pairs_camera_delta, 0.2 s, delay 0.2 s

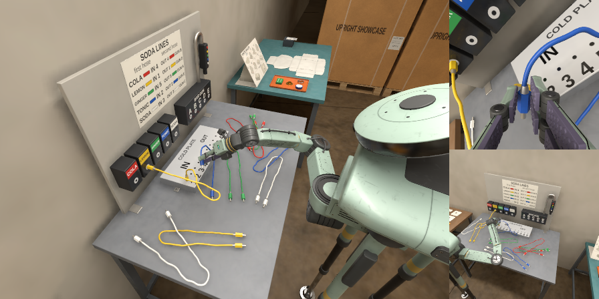R -91 38 1069, -76 37 53, 59 8 80, 16. Base. Camera 915, -1 -75 -66

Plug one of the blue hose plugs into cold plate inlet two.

position x=+5 y=-23 z=+13 rotation rx=+23.7 ry=-11.5 rz=+1.0 grip=-16 | base forward=+0 left=+0 turn_left=+0.0
